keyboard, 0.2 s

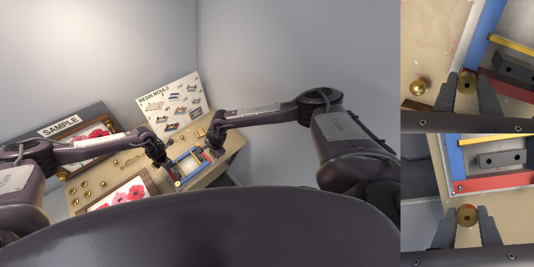R 72 698 289, 0 100 0, -57 -1 82, 26. L -190 725 231, 0 100 0, 80 0 -60, 24. Base. Camera 791, 0 86 52, 100 0 0

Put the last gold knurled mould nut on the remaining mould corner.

R> a11 f8 s15 q2 x26 L> x24
